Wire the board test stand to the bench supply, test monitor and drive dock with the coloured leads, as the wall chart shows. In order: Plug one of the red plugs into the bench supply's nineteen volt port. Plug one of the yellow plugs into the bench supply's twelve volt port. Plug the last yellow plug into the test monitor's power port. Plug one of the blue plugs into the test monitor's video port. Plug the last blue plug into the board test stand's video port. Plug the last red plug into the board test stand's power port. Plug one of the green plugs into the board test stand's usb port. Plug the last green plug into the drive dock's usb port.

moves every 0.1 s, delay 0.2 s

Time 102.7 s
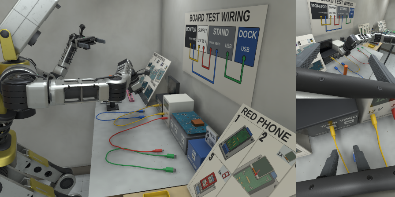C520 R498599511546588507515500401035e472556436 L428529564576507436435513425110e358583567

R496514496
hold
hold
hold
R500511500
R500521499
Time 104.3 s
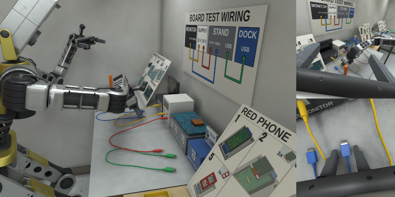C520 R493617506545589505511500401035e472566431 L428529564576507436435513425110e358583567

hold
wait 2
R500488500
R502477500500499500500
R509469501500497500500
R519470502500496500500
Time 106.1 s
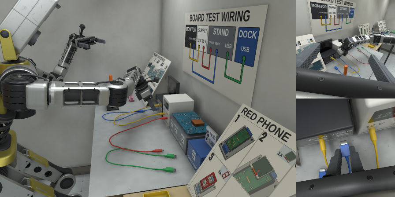C520 R510607509545589509520500402019e473560433 L428529564576507436435513425110e358583567

R508499502
R508499502
R508499501
R510499501
R511498502
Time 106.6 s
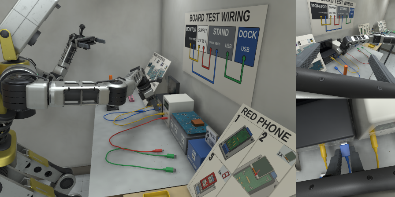C520 R514607509544589509521500402019e472560434 L428529564576507436435513425110e358583567

R510498501501500498500
hold
hold
R502499500
R498500499
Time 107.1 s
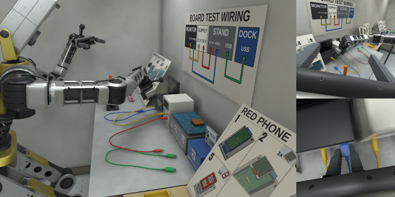C520 R515607510543590509521500402019e472559436 L428529564576507436435513425110e358583567

hold
R498500499
hold
hold
R498500499500500501514
hold
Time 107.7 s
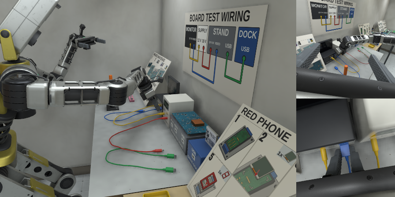C520 R515607510545589510521500402019e472560434 L428529564576507436435513425110e358583567

hold
hold
hold
hold
R495490499
R489481500500500500505
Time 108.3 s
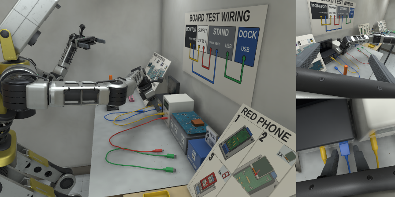C520 R515607509544589510521500402033e472560434 L428529564576507436435513425110e358583567

R480478507500501500500
R472483516499502500500
R466489526499504500497
R465497530500505500500
R467504530500505500500
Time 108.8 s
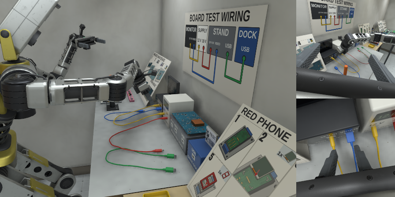C520 R505599513545589508519500402037e472556436 L428529564576507436435513425110e358583567

R472509527500504500500
R482514518
R492516508500501500500
R498511501
hold
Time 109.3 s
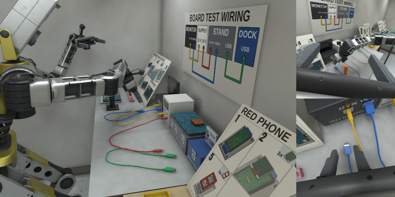C520 R491603526545589505512500401035e463556451 L428529564576507436435513425110e358583567

R500500500
hold
R500502500
R500511500500501500500
R501520500500502500500
R501523500
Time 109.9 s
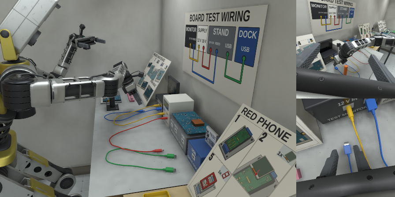C520 R491605526545589505511500401035e462558451 L428529564576507436435513425110e358583567

R501520499500501500500
R500517499
R500513500
R500508500
hold
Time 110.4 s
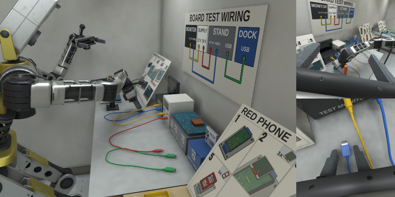C520 R491616526545589504509500400035e461563452 L428529564576507436435513425110e358583567

hold
R500500500500501500465
hold
hold
hold
hold
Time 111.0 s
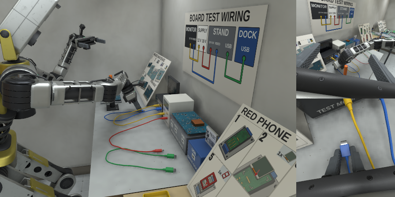C520 R491617526545589503508500400019e460564452 L428529564576507436435513425110e358583567

hold
R500487500
R500474499
R502464492500499500500
R506464483
R511475468500499500500
